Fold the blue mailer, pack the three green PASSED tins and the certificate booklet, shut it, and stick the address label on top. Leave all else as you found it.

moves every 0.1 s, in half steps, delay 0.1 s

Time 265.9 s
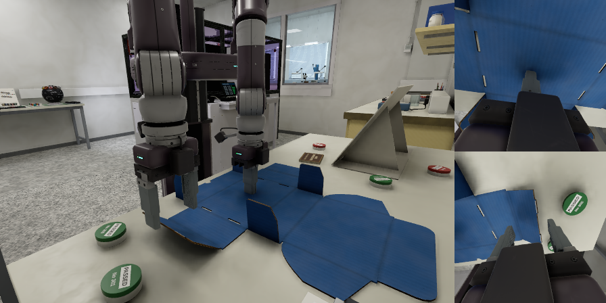C516 R476557341500600501437500423070e466437371 L514568391500600500436500423000e515447418

R523506528497500500489
R524480529
R517472522500500500482
R515474516
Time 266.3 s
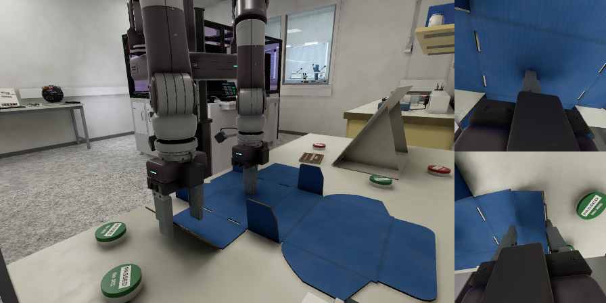C516 R479561345499600499436499423059e469440372 L514568391500600500436500423000e515447418

R516482518501500499480
R515484516
R515488516500500500489
R508494509
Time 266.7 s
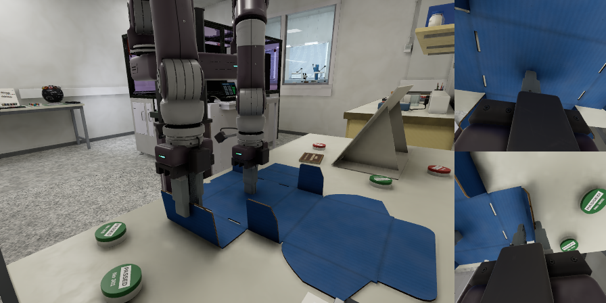C516 R482556349500600500436500423022e471435374 L514568391500600500436500423000e515447418

R500498500500500500489
R496498496
R497498497 L500514503500500500500
hold
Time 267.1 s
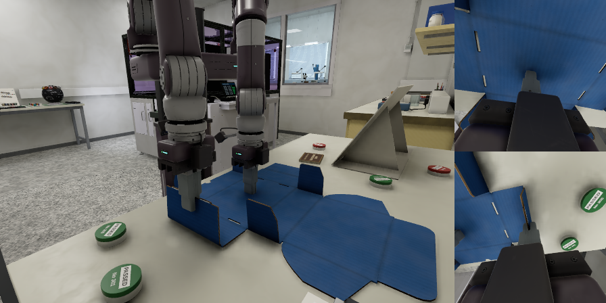C516 R482555349499600499436499423002e472433375 L514568391500600500436500423000e515447418

hold
hold
R500494500
R503488500501500499500
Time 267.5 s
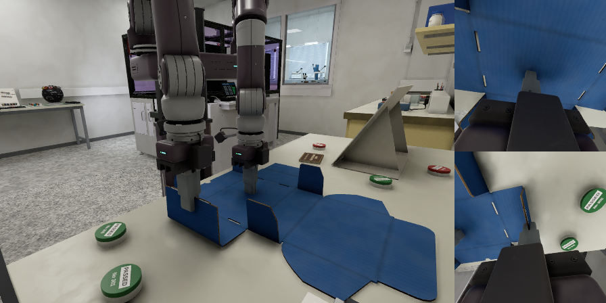C516 R482555349500600500436500423002e471434374 L514568391500600500436500423000e515447418

R503480503
R505472506
R511464512
R516458518
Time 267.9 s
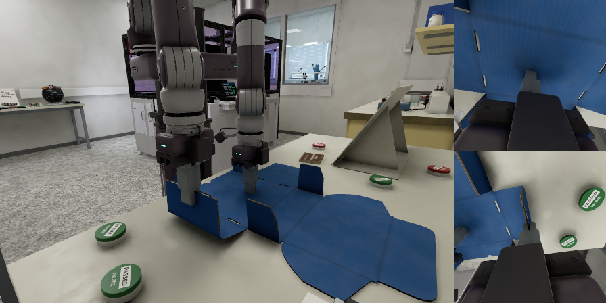C516 R483550350500600500436500423002e471428376 L514568391500600500436500423000e515447418

R522456524
R527458530
R532464535
R535470538
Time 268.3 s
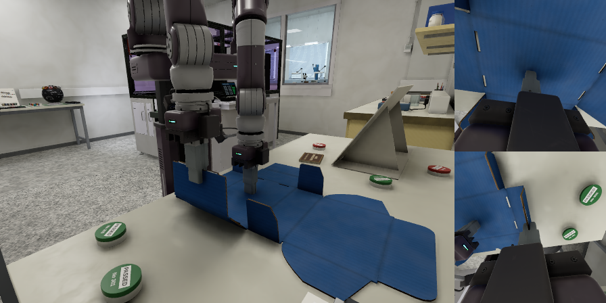C516 R486542354500600500436500423002e473421380 L514568391500600500436500423000e515447418

R539480543
R540488544
R534496537
R523498525503500500528
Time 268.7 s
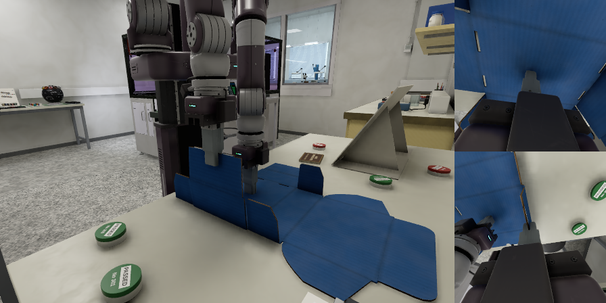C516 R494538363500600499436499423002e479416386 L514568391500600500436500423000e515447418

R512494510
R503484500501500499518
R497458497
R496436498
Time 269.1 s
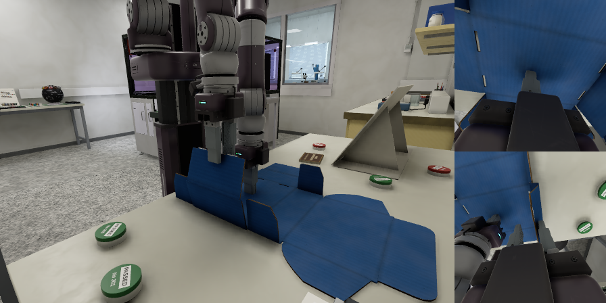C516 R496535366500600500436500423035e480412389 L514568391500600500436500423000e515447418

R497454500
R499484501
hold
hold
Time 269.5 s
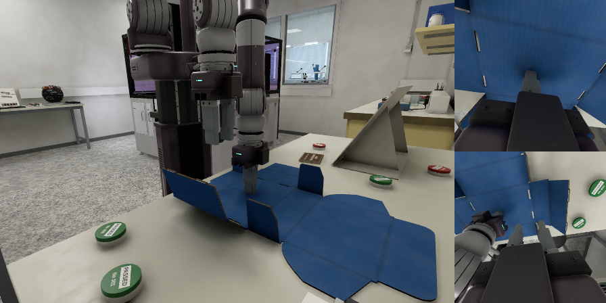C516 R496527366500600500436500423035e478408391 L514568391500600500436500423000e515447418

hold
R485496513
R465498530 L500512503
R441526546 L500510503
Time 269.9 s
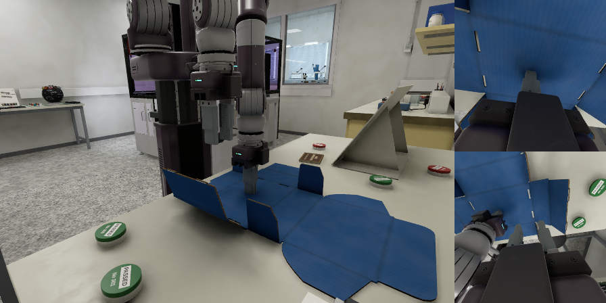C516 R494527367500600500436500423035e477407391 L514568391500600500436500423000e515447418

R421558556 L500506503
R412572561501500501500 L500502503
R415574561 L500498503
R436590548 L500494503
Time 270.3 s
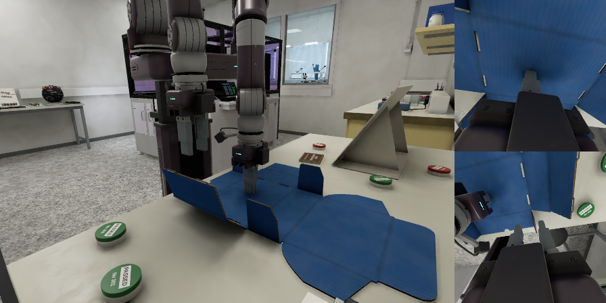C516 R479538377500600501436501423035e472411389 L514568391500600500436500423000e515447418

R459600532500500500492 L498490504
R482568516
R497526508499500501470
R504506507
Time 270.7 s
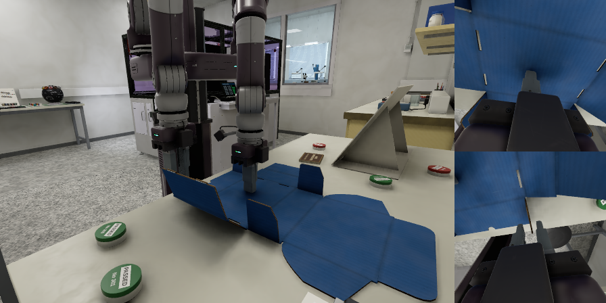C516 R469556384500600501436501423027e469428382 L513567391500600500436500423000e515445418

R504502507
hold
hold
L501498501
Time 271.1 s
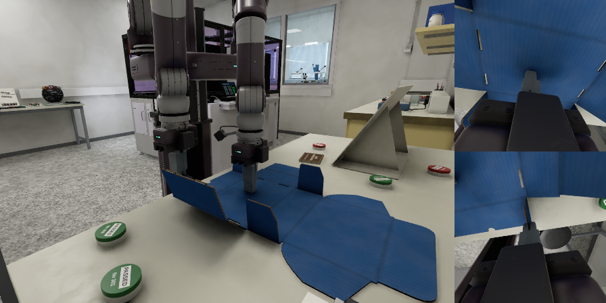C516 R469556385499600500436500423002e470429382 L513567391500600500436500423000e515445418

hold
hold
hold
R503500500500500500504 L500506503
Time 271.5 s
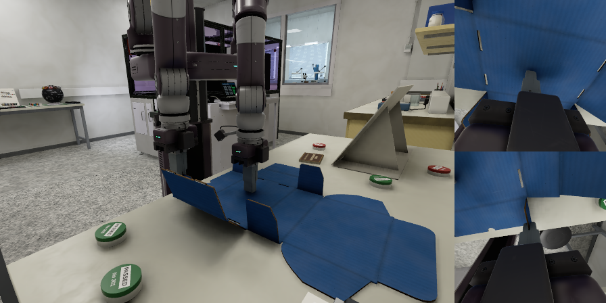C516 R469556385499600500436500423002e470429382 L513567391500600500436500423000e515445418

R504496499 L500512503
R509492495 L501512501
R513486491 L501512501
R522480483 L500514503
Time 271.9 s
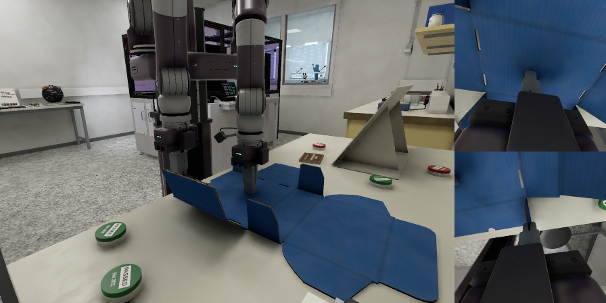C516 R470556384498600501436500423003e472428383 L513568391500600500436500423000e515447418

R529476476499500496504
R534478472
R535482468
R537490469
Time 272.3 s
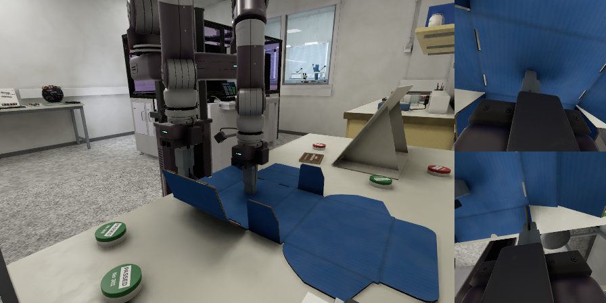C516 R476552380499600501437501422004e474425384 L513568391501600500436500423000e515447418

R537496469
R537504469
R538508471
R539514472
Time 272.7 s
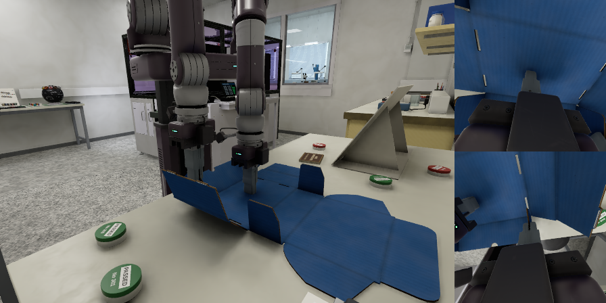C516 R482551374499600502437500423003e477425383 L513568391501600500436500423000e515447418

R537520472
R535524473
R531528477
R525528483
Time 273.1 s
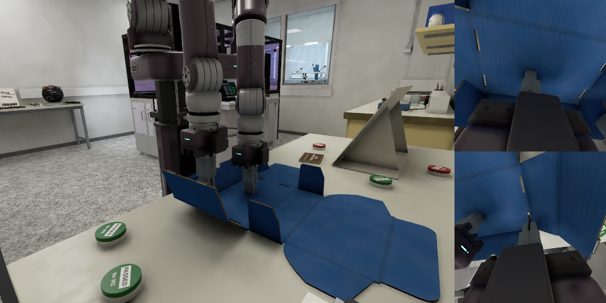C516 R488555369499600501437500422003e480430382 L513568391500600500436500423000e515447418

R517524489
R509516495
hold
hold
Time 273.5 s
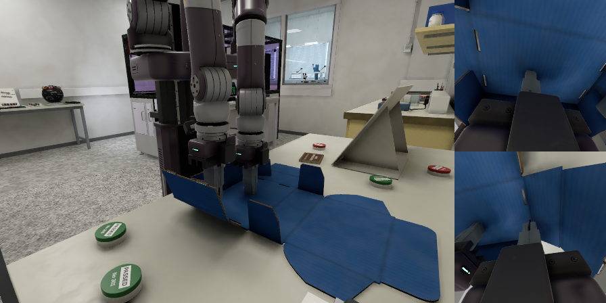C516 R492559366499600501437500423003e482434381 L513568391500600500436500423000e515447418

hold
R499498499500500500527
R499484493500498500531
R509442486 L501510504
